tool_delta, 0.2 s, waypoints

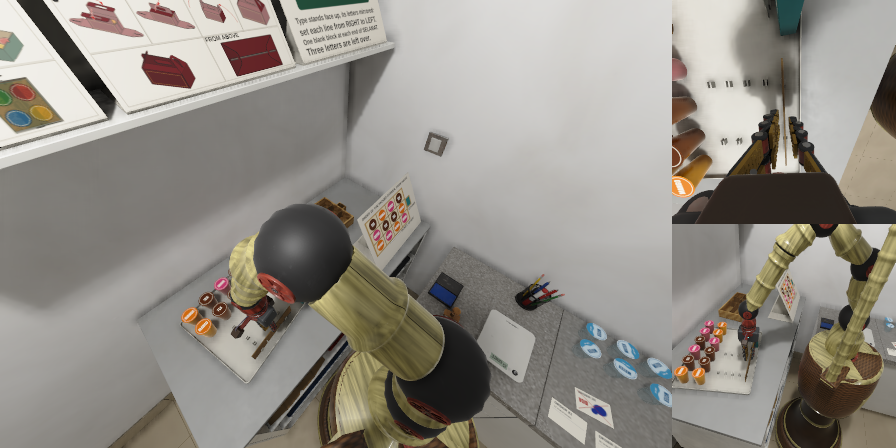R -231 841 253, 0 100 1, 86 1 -51, 15. Base. Camera 1747, 0 75 66, 100 0 0

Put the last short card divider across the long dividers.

R497499508499499501500 B500500500
